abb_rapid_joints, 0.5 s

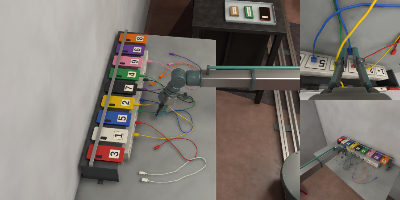R joints -3 87 200 200 9 -67 -24, 985 87 53, 34 16 -93, -43 90 0, 12. Torso joints 613. Base. Camera 903 1226 1434, 8 -66 -75, -99 -11 0
MoveAbsJ [-3.4,87.4,200.0,200.0,8.6,-67.2,-23.8], vmax, fine, tool0;
g_MoveTo 11.9;
Set_torso [613.0];
Set_base [0.0,0.0,0.0];

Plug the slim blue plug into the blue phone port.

MoveAbsJ [-6.7,92.2,211.4,211.4,1.4,-70.4,-3.8], vmax, fine, tool0;
g_MoveTo 0.0;
Set_base [0.0,-0.2,0.0];
